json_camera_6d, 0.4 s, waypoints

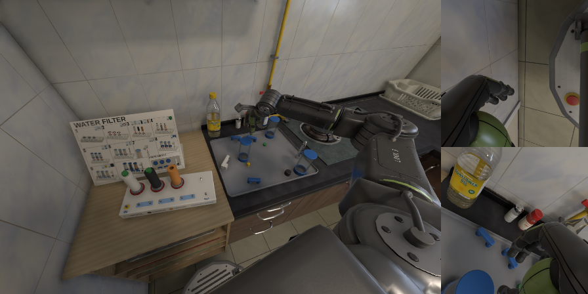R 143 -88 711, 1 71 71, -11 -70 71, 40, tips 15 19 124, 23 74 126, 6 74 125, -10 40 66, -21 39 59. L -236 808 547, 54 84 1, 69 -43 -58, 96, tips 15 12 123, 21 -106 124, 4 -106 125, -13 -107 122, -28 -104 102. Base. Head -25 45. Camera 1446, 0 -71 -71
{"right": {"position": [0.143, -0.088, 0.711], "rotation": [-0.994, 0.084, -0.072, -0.110, -0.700, 0.705], "gripper": 0.040, "thumb": [0.015, 0.019, 0.124], "index": [0.023, 0.074, 0.126], "middle": [0.006, 0.074, 0.125], "ring": [-0.010, 0.040, 0.066], "little": [-0.021, 0.039, 0.059]}, "left": {"position": [-0.236, 0.808, 0.547], "rotation": [0.480, -0.318, 0.818, 0.695, -0.432, -0.576], "gripper": 0.096, "thumb": [0.015, 0.012, 0.123], "index": [0.021, -0.106, 0.124], "middle": [0.004, -0.106, 0.125], "ring": [-0.013, -0.107, 0.122], "little": [-0.028, -0.104, 0.102]}, "base": [0.000, 0.000, 0.000], "head": [-0.436, 0.785]}

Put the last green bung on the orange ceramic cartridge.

{"right": {"position": [0.224, -0.100, 0.763], "rotation": [-0.984, -0.119, 0.131, 0.177, -0.696, 0.696], "gripper": 0.040, "thumb": [0.015, 0.019, 0.124], "index": [0.023, 0.074, 0.126], "middle": [0.006, 0.074, 0.125], "ring": [-0.010, 0.040, 0.066], "little": [-0.021, 0.038, 0.059]}, "left": {"position": [-0.236, 0.808, 0.548], "rotation": [0.480, -0.319, 0.817, 0.695, -0.431, -0.576], "gripper": 0.096, "thumb": [0.015, 0.012, 0.123], "index": [0.021, -0.106, 0.124], "middle": [0.004, -0.106, 0.125], "ring": [-0.013, -0.107, 0.122], "little": [-0.028, -0.104, 0.102]}, "base": [0.000, 0.000, 0.000], "head": [-0.434, 0.785]}
